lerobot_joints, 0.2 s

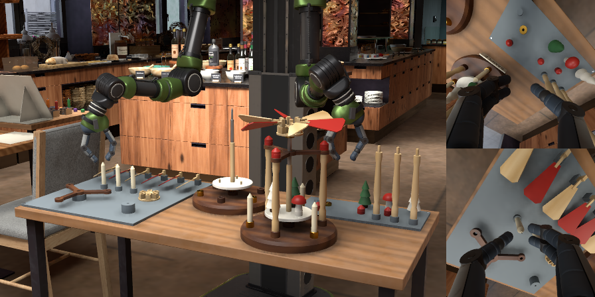R joints 4 12 87 -18 -71 -146, 571 -277 108, -11 8 -99, -80 59 13, 24, tips 0 -21 145, 12 20 146, -12 20 146. L joints 36 1 111 -37 -107 -93, 367 495 175, 14 1 -99, -68 72 -9, 32, tips 0 25 145, 12 -24 146, -12 -24 146. Torso joints 751. Base. Camera 1865 1200 539, -78 -59 -21, -60 80 -1
{"right_j1.pos": 4.0, "right_j2.pos": 11.6, "right_j3.pos": 87.1, "right_j4.pos": -17.6, "right_j5.pos": -71.2, "right_j6.pos": -146.2, "right_grip.pos": 19, "right_thumb_x.pos": 0.0, "right_thumb_y.pos": -21.2, "right_thumb_z.pos": 145.2, "right_index_x.pos": 11.5, "right_index_y.pos": 20.2, "right_index_z.pos": 146.4, "right_middle_x.pos": -11.5, "right_middle_y.pos": 20.1, "right_middle_z.pos": 146.1, "left_j1.pos": 36.1, "left_j2.pos": 0.7, "left_j3.pos": 111.2, "left_j4.pos": -37.4, "left_j5.pos": -107.2, "left_j6.pos": -93.2, "left_grip.pos": 25, "left_thumb_x.pos": 0.0, "left_thumb_y.pos": 25.1, "left_thumb_z.pos": 144.9, "left_index_x.pos": 11.5, "left_index_y.pos": -24.2, "left_index_z.pos": 146.4, "left_middle_x.pos": -11.5, "left_middle_y.pos": -23.8, "left_middle_z.pos": 146.5, "t1.pos": 750.8, "forward.pos": 0.0, "left.pos": 0.0, "turn_left.pos": 0.0}

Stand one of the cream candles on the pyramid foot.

{"right_j1.pos": 4.0, "right_j2.pos": 11.8, "right_j3.pos": 83.5, "right_j4.pos": -18.0, "right_j5.pos": -67.9, "right_j6.pos": -145.0, "right_grip.pos": 16, "right_thumb_x.pos": 0.0, "right_thumb_y.pos": -19.2, "right_thumb_z.pos": 145.2, "right_index_x.pos": 11.5, "right_index_y.pos": 18.2, "right_index_z.pos": 146.4, "right_middle_x.pos": -11.5, "right_middle_y.pos": 19.1, "right_middle_z.pos": 146.1, "left_j1.pos": 36.1, "left_j2.pos": 0.7, "left_j3.pos": 111.1, "left_j4.pos": -37.4, "left_j5.pos": -107.2, "left_j6.pos": -93.2, "left_grip.pos": 25, "left_thumb_x.pos": 0.0, "left_thumb_y.pos": 25.2, "left_thumb_z.pos": 144.9, "left_index_x.pos": 11.5, "left_index_y.pos": -24.2, "left_index_z.pos": 146.3, "left_middle_x.pos": -11.5, "left_middle_y.pos": -23.6, "left_middle_z.pos": 146.4, "t1.pos": 750.8, "forward.pos": 0.0, "left.pos": 0.0, "turn_left.pos": 0.0}
